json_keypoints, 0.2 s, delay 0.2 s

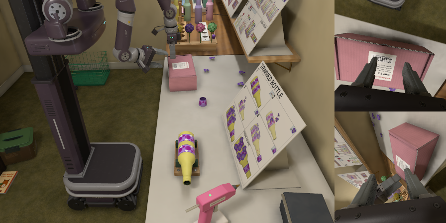R 424 -3 186, 72 56 -41, -47 -4 -88, 60. L 467 154 142, 1 -2 -100, -8 100 -2, 55. Base. Camera 554 -1280 777, -8 81 -57, 100 6 -5
{"right": {"points": [337.7, -70.3, 235.0, 443.1, -1.8, 221.2, 405.6, -4.9, 150.6]}, "left": {"points": [466.1, 156.4, 261.7, 464.3, 191.5, 141.0, 470.1, 117.0, 142.4]}, "base": [0.0, 0.0, 0.000]}

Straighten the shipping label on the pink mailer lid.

{"right": {"points": [337.2, -69.6, 235.2, 442.9, -1.2, 221.6, 405.0, -4.4, 150.5]}, "left": {"points": [450.9, 200.0, 307.6, 447.3, 243.4, 187.1, 454.4, 153.9, 188.1]}, "base": [-0.1, 0.1, 0.000]}
